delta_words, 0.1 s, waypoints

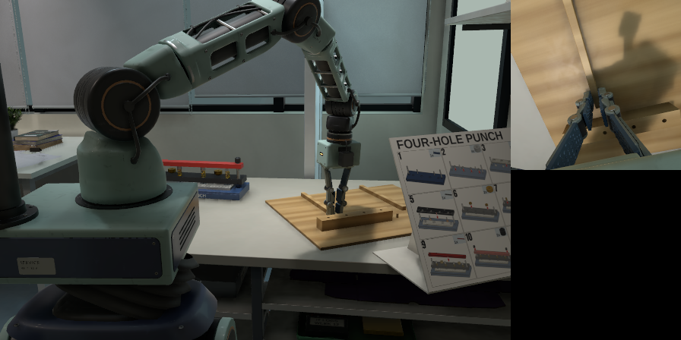R 199 407 1156, -4 100 2, 95 3 31, 12. Base. Camera 439, -1 25 97, 100 2 0

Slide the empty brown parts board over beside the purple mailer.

R right 53 away 19 tipaway 1 ccw 1 tipright 1 close 12 B500500500
